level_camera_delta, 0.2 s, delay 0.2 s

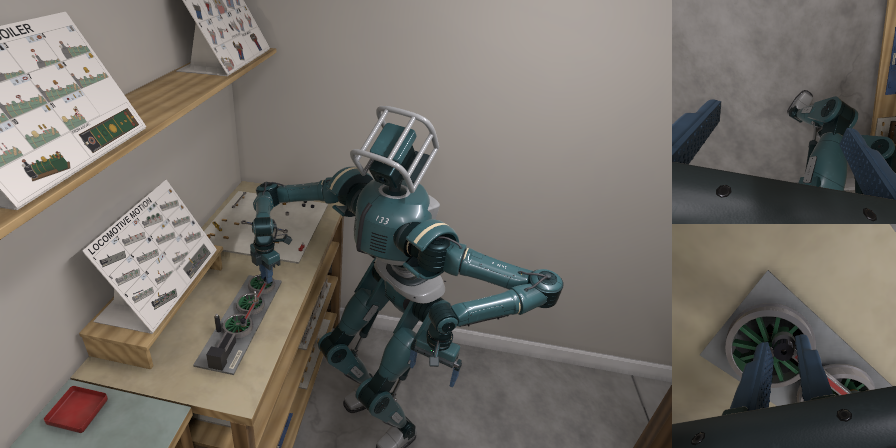R -216 1048 1292, 0 100 1, 67 1 -74, 23. L 300 1074 912, 0 100 0, -85 0 53, 110. Base. Camera 1107, 1 54 84, 100 -2 0

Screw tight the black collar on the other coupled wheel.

R500500500500399499500 L500500500
